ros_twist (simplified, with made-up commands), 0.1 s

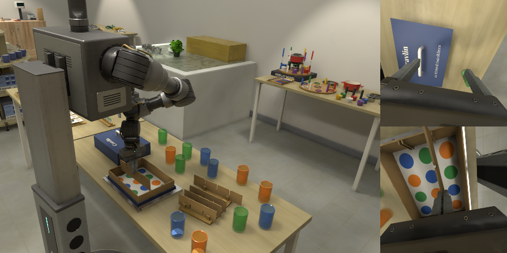R 201 -81 892, -1 -7 -100, -99 11 0, 2. L 460 282 995, 0 0 -100, 98 -18 0, 110. Base. Camera -519 -1025 1654, 69 59 -41, 67 -74 4

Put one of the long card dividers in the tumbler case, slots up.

right_twist: {linear: {x: -0.007, y: -0.008, z: -0.064}, angular: {x: 0.17, y: -0.04, z: -0.01}}
right_gripper: {position: 0.000}
left_twist: {linear: {x: 0.000, y: 0.000, z: 0.000}, angular: {x: 0.00, y: 0.00, z: 0.00}}
left_gripper: {position: 0.110}
cmd_vel: {linear: {x: 0.000, y: 0.000}, angular: {z: 0.00}}
